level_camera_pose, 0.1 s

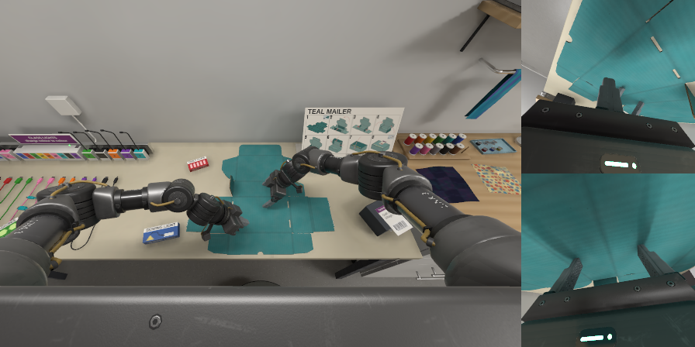R 21 767 425, -50 86 0, 1 0 -100, 100. L -58 703 271, 52 85 13, -47 15 87, 0. Base. Head 0 55. Camera 785, 0 82 57, 100 0 0
R505692356450586500501500400100 L486676318552585513453515587000 B500500500 E500500

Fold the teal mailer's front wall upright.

R505694356450587500501500400100 L487677306552585507474508596000
